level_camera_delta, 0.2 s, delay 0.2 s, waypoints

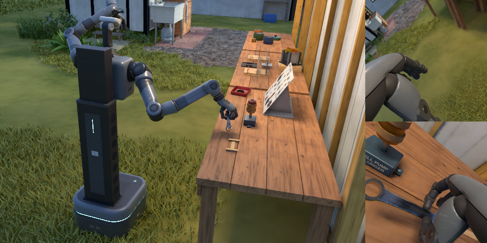R 294 805 1847, 1 100 -1, 93 -1 -37, 2, tips 17 34 108, 25 60 108, 6 45 63, -14 43 56. L -444 466 2688, 0 100 0, -31 0 -95, 96, tips 17 13 122, 29 -106 123, 6 -107 125, -18 -107 121. Base. Camera 1719, 2 41 91, 100 -4 0

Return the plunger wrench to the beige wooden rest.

R499503433500500500498t502509495i499495498m500500500r500500500 L500500500500501500500 B500500500
